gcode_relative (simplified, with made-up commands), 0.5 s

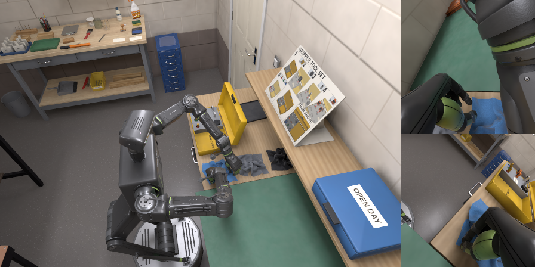R 366 87 16, 1 -5 -100, -19 98 -5, 0, tips 14 39 125, 17 48 125, 7 45 63, -10 43 56, -22 42 51. L 500 92 56, -3 4 -100, -57 82 5, 3, tips 15 -33 124, 16 -60 125, 6 -43 75, -10 -40 66, -21 -39 59. Base. Camera 228 -790 1397, 8 68 -73, 98 -17 -6

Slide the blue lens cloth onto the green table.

T2 G91 G1 X1.3 Y-1.4 Z-3.5 A0.2 B-0.1 C0.2 S3.5
